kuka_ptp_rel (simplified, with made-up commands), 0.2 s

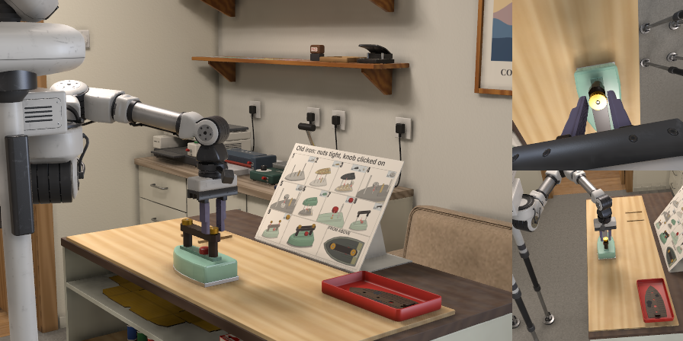R joints -65 109 90 125 74 79 -152, 628 5 137, 0 -1 -100, -100 -6 0, 32. Torso joints 660. Base. Camera -355 -1483 580, 59 79 -17, 80 -60 0

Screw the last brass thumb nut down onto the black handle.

PTP_REL {A1 -0.03, A2 0.15, A3 0.06, A4 0.03, A5 -0.07, A6 -0.13, A7 -1.48}
GRIP(15.6)
